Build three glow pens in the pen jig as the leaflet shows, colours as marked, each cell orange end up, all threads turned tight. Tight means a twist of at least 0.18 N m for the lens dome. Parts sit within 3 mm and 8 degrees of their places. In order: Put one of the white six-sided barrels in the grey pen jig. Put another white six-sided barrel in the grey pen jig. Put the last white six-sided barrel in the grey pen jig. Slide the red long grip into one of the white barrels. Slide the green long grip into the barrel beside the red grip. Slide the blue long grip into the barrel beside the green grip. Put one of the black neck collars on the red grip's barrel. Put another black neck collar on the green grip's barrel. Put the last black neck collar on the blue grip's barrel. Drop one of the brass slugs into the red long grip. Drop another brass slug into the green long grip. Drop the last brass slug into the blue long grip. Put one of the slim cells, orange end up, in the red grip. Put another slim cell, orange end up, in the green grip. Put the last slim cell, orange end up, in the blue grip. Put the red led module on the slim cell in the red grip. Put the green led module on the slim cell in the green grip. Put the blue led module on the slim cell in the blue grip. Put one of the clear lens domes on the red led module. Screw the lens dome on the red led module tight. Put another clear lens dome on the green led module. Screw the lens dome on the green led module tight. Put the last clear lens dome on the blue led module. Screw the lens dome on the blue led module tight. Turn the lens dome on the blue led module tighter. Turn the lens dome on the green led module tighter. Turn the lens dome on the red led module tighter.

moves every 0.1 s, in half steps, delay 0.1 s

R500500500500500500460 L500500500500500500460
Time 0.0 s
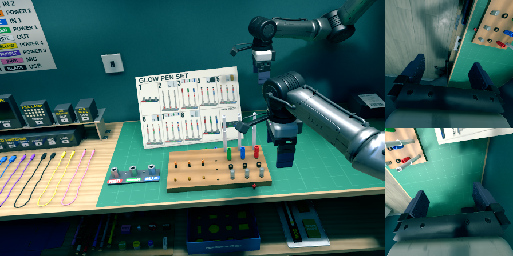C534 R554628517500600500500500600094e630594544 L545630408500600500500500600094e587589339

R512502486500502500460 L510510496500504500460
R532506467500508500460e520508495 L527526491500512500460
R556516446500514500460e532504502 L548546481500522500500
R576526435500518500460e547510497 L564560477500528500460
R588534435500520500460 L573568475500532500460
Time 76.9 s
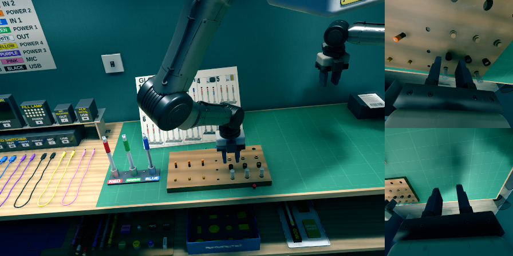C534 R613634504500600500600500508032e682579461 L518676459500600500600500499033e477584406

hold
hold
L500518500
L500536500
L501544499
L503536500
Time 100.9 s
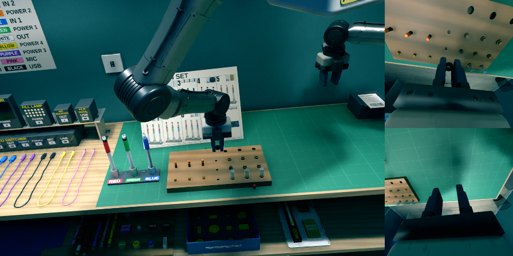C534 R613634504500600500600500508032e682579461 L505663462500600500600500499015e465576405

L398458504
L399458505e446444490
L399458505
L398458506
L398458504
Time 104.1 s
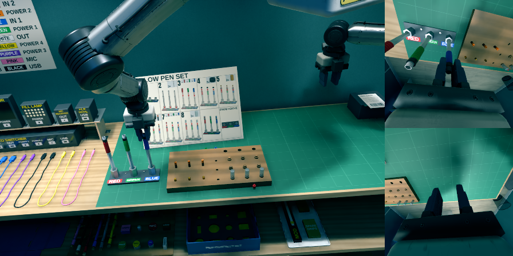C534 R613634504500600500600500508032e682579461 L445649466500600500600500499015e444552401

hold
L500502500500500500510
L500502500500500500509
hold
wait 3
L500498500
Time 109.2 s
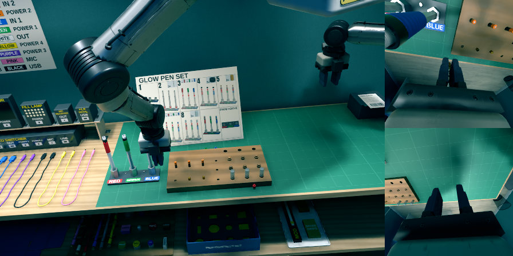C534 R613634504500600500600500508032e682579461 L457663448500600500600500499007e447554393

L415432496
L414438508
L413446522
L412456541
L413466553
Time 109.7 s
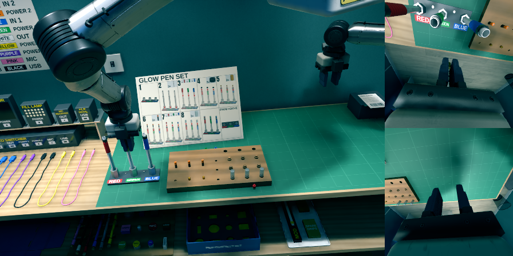C534 R613634504500600500600500508032e682579461 L433644449500600500600500499007e440541390

L415474562
L418478565
L433492551499498501500
L458516532
L483528514
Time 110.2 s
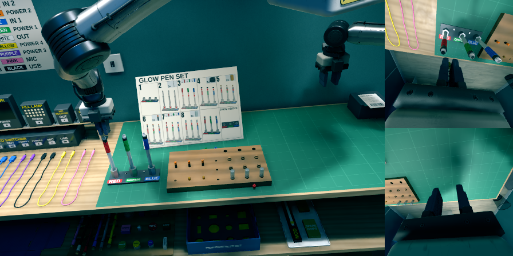C534 R613634504500600500600500508032e682579461 L413638464500600500600500500007e439544403

L496518504
hold
hold
hold
L500504500
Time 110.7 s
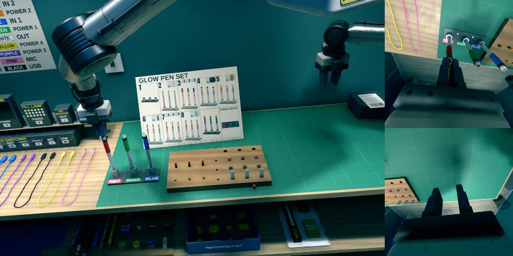C534 R613634504500600500600500508032e682579461 L410641466500600500600500500007e441547407

L500506500
L501508501
L501510501
L500512500
L500512500
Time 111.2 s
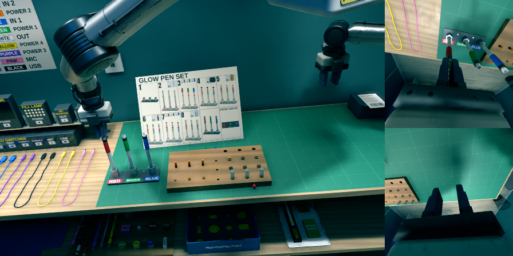C534 R613634504500600500600500508032e682579461 L410643466500600500600500500007e441548408

hold
hold
hold
L500500500500500500517
hold
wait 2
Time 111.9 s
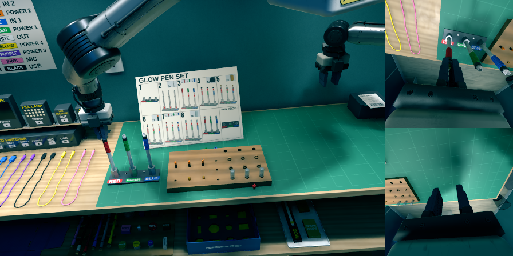C534 R613634504500600500600500508032e682579461 L410645466500600500600500500007e442549409

hold
hold
hold
hold
L504496496
L514484483
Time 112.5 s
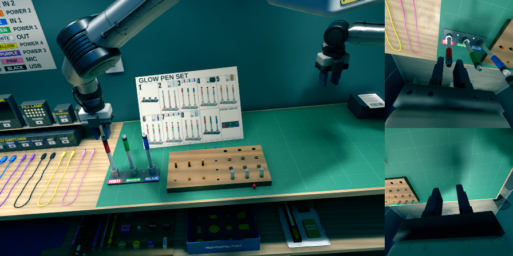C534 R613634504500600500600500508032e682579461 L411644466500600500600500500024e442549409

L529476467
L552484444e486460436
L573500435
L587518438
L594530457
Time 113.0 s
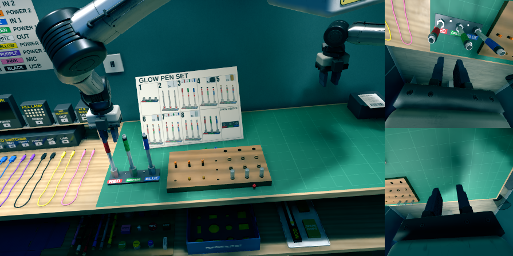C534 R613634504500600500600500508032e682579461 L422642454499600500600501500024e439542396

L598542478
L599548493
L599552502
L598554503
L599554502
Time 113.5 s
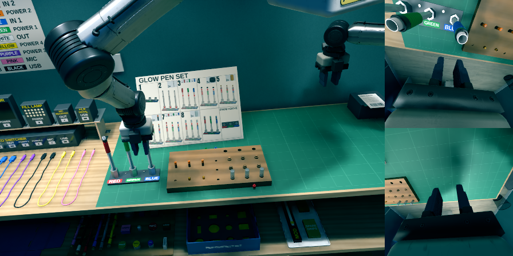C534 R613634504500600500600500508032e682579461 L447653449500600500600500500024e443547392

L599554502
L599552502
L596554502
L588560502
L574564501
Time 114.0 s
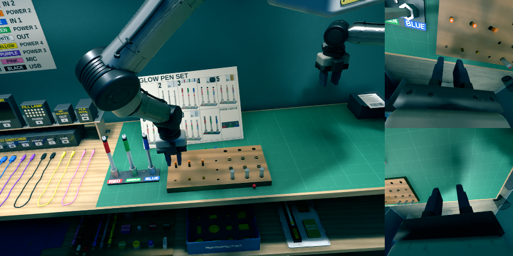C534 R613634504500600500600500508032e682579461 L472667449500600500600500500024e452561395

L545560501
L520546500e524526522
L503524500
hold
L499500499
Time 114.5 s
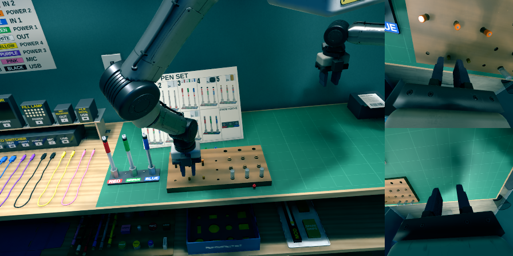C534 R613634504500600500600500508032e682579461 L481678449500600500600500500024e460571399

hold
hold
L500516500
L500532500
L503538500
L500532500
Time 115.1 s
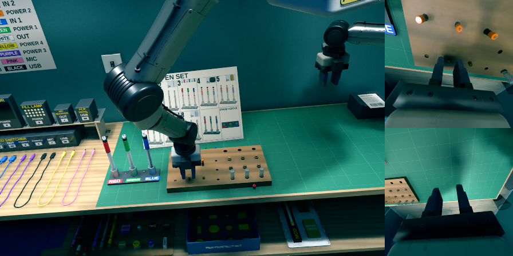C534 R613634504500600500600500508032e682579461 L480683449500600500600500500024e462573401

L499518499
L500506500
hold
L500500500
L500500500500502500484
hold
L500500500500500500500
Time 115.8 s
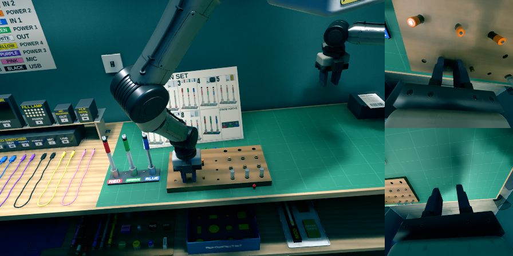C534 R613634504500600500600500508032e682579461 L480686449500600500600500500024e464575402

hold
hold
hold
L500500500500500500497
hold
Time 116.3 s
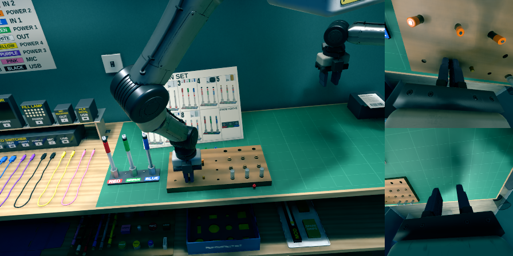C534 R613634504500600500600500508032e682579461 L480686449500600500600500500007e464575402

L499496499
L496474499
L489448500
L462428501
L436420500
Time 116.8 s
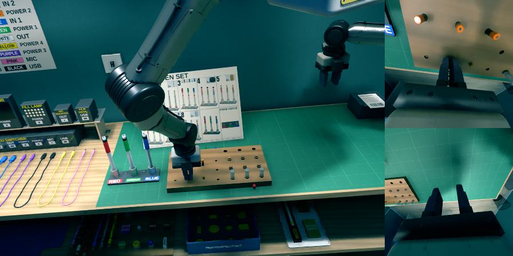C534 R613634504500600500600500508032e682579461 L480681449500600500600500500007e461572400

L417422500
L411426500
L408430500
L408430500
L407430501
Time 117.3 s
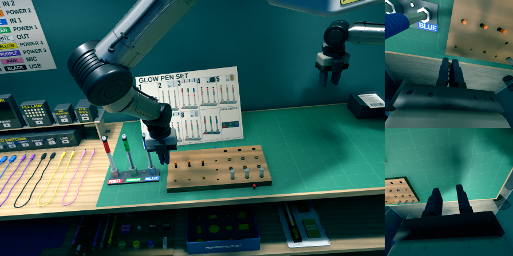C534 R613634504500600500600500508032e682579461 L460661449500600500600500500007e448556394

L409430504
L412432518
L417438535
L427446559
L439458572e489496546
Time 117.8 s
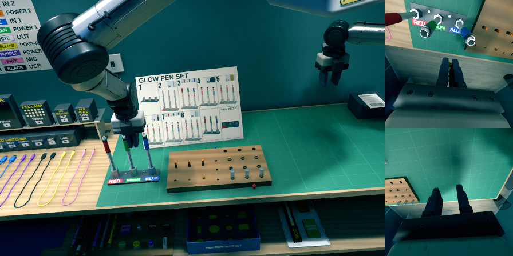C534 R613634504500600500600500508032e682579461 L439645452500600500600500500007e440543392

L462488561
L478516538
L493522513500500500500
L499510504
hold
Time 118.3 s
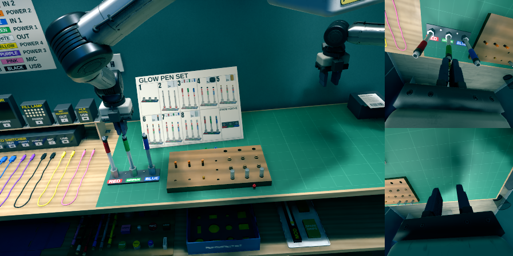C534 R613634504500600500600500508032e682579461 L428641466500600500600500500007e440546402

hold
hold
hold
hold
L500504500
L500508500
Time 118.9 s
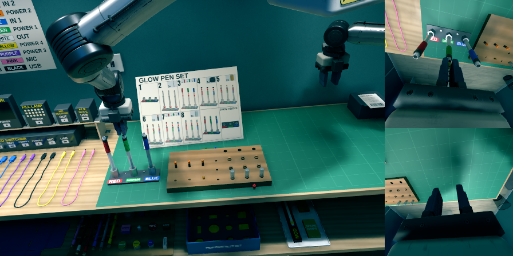C534 R613634504500600500600500508032e682579461 L428642466500600500600500500007e440546402

L501512501
L500512500
L500510500
L499506499
hold
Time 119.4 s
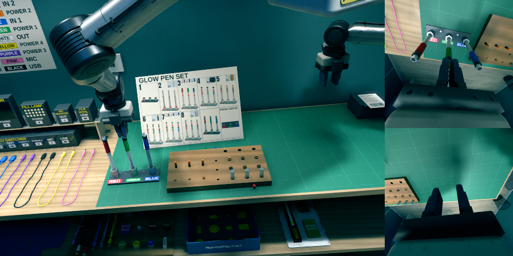C534 R613634504500600500600500508032e682579461 L428644466500600500600500500007e441547403

hold
L500500500500500500517
hold
hold
hold
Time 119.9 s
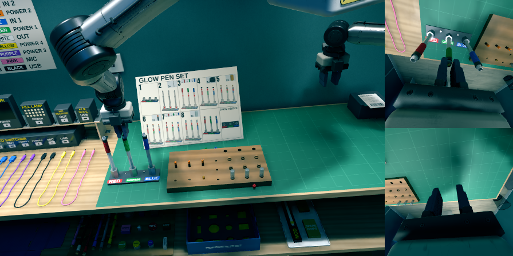C534 R613634504500600500600500508032e682579461 L428644466500600500600500500016e441547403

hold
hold
hold
L510490490
L523478472
L545480449
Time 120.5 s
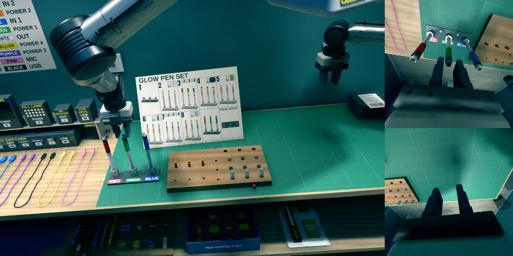C534 R613634504500600500600500508032e682579461 L429644465500600500600500500024e441547402

L566494431
L586518434
L597536451
L601552478
L601560495
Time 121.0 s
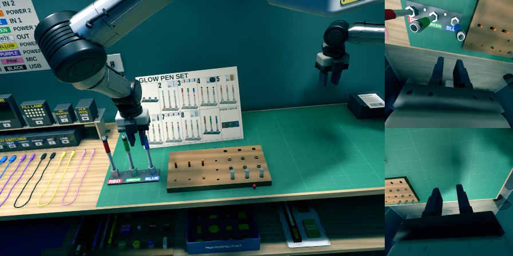C534 R613634504500600500600500508032e682579461 L443644451500600500600500500024e441543390

L600564501
L600564501
L600564501e539562523
L599564502
L598564503
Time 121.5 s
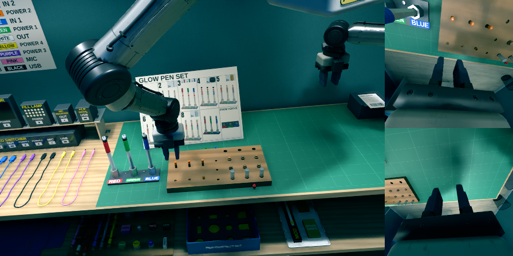C534 R613634504500600500600500508032e682579461 L472661449500600500600500500024e450559394

L598564501
L578560500
L545554501
L517536500
hold
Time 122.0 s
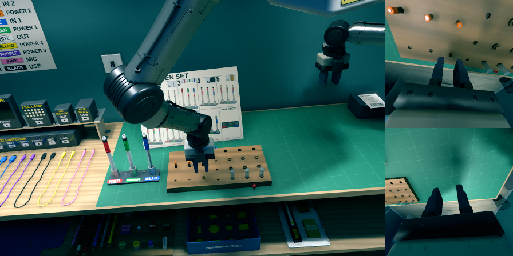C534 R613634504500600500600500508032e682579461 L492677449500600500600500500024e463573399

hold
hold
L499516501
L499532501
L501538501
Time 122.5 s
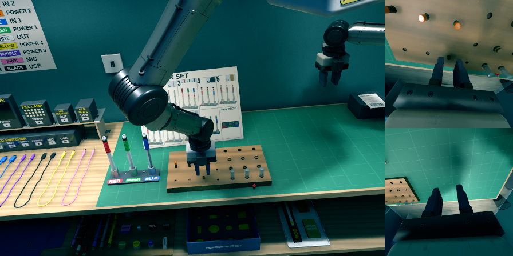C534 R613634504500600500600500508032e682579461 L493679449500600500600500500024e464575400

L500530500
L499518499
hold
hold
hold
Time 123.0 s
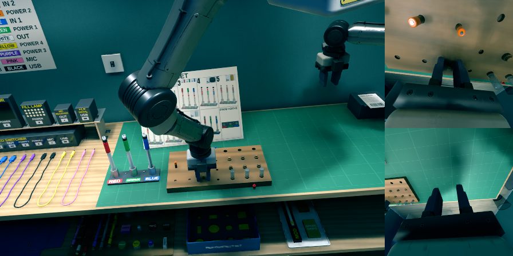C534 R613634504500600500600500508032e682579461 L493686449500600500600500500024e468578402

L500500500500500500484
hold
hold
hold
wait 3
L500500500500500500497
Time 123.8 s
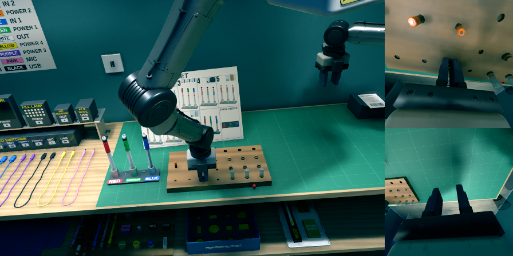C534 R613634504500600500600500508032e682579461 L493686449500600500600500500008e468578402

hold
hold
L499486501
L494464503
L477440508
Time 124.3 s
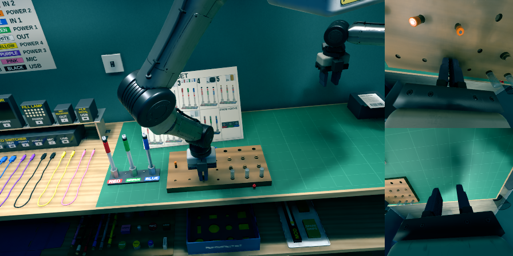C534 R613634504500600500600500508032e682579461 L493684449500600500600500500007e468577401

L454426513
L439420520e439444492
L432416521
L433418523
L432418521
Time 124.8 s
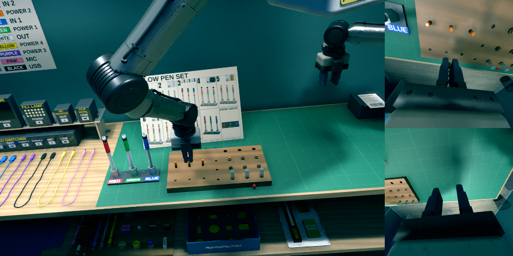C534 R613634504500600500600500508032e682579461 L480664454500600500600500500007e455566398

L433418523
L432418524
L432420521
L427424523
L422440525
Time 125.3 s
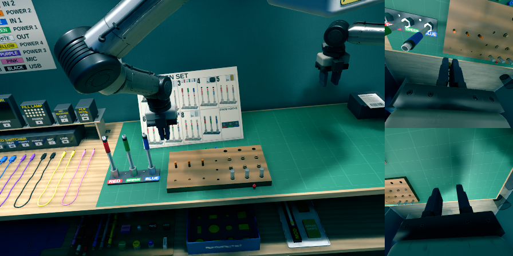C534 R613634504500600500600500508032e682579461 L463643459500600500600500500007e444551396

L412466529
L423496527
L452522516
L481530507
L496520501
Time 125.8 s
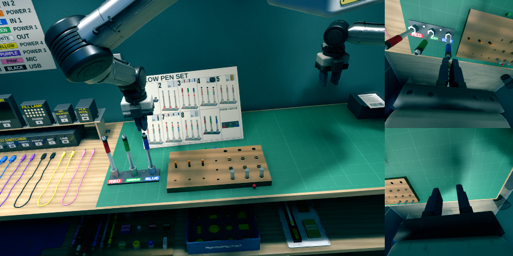C534 R613634504500600500600500508032e682579461 L446640466500600500600500500007e441546398

hold
hold
hold
L500502500
L500504500
L501508499
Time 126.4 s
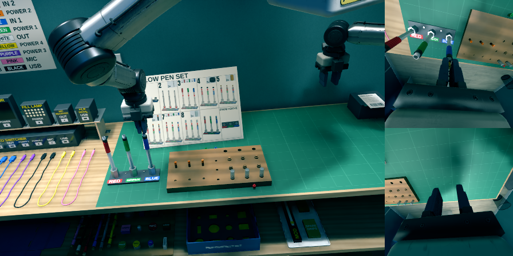C534 R613634504500600500600500508032e682579461 L445642466500600500600500500007e442548399

L501510499
L500512500
L500510500
L500506500
hold
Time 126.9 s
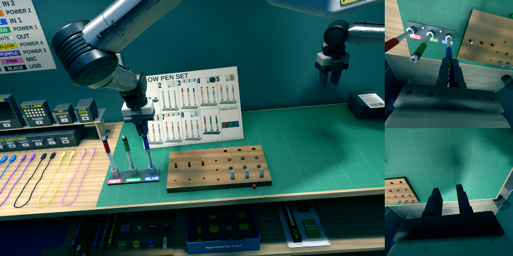C534 R613634504500600500600500508032e682579461 L446644466500600500600500500007e442549400

hold
L500500500500500500517
hold
hold
hold
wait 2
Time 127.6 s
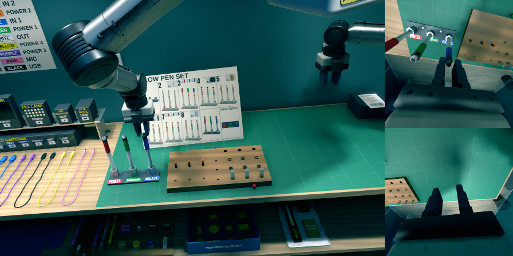C534 R613634504500600500600500508032e682579461 L445644466500600500600500500022e442549400

hold
L508490500
L523478500
L545488504
L569514506
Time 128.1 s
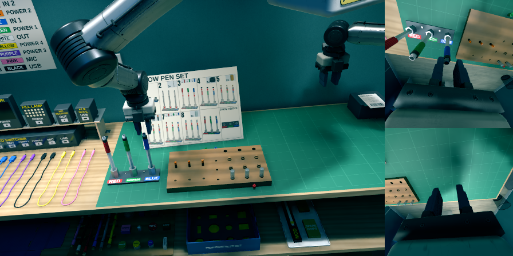C534 R613634504500600500600500508032e682579461 L447642466500600500600500500024e442548399

L572548506e521538522
L554574504e528546529
L535590502
L532594502
L532592502
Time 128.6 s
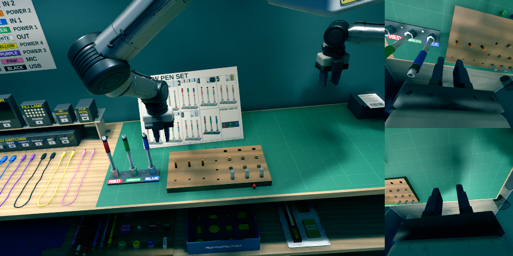C534 R613634504500600500600500508032e682578461 L461655466500600500600500500024e448558404

L531588503
L521574502
L511556500
L503530500
L500512500
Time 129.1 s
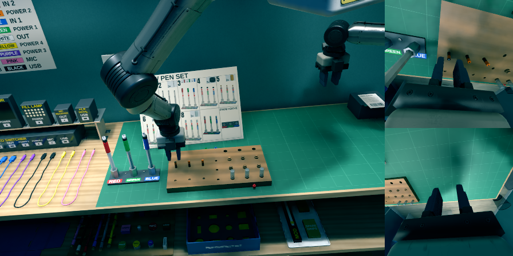C534 R613634504500600500600500508032e682578461 L468676467500600500600500500024e459570411

hold
hold
L499512499
L499522499
L501526499
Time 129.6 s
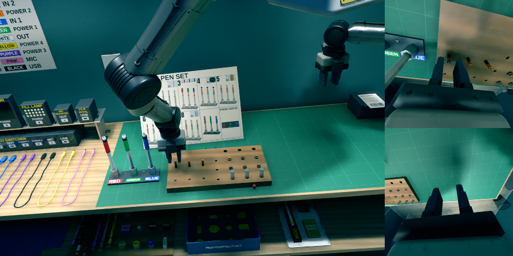C534 R613634504500600500600500508032e682578461 L468678467500600500600500500024e460572412

L501522501
L500514500
hold
hold
hold
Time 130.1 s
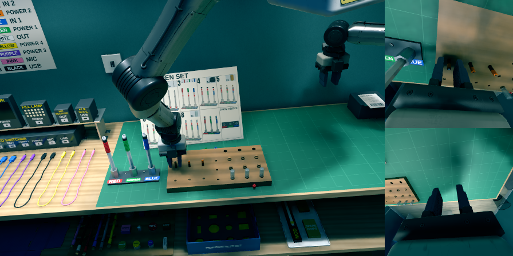C534 R613634504500600500600500508032e682578461 L468683467500600500600500500024e463574414

L500500500500500500484
hold
hold
hold
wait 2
L500486500500500500497
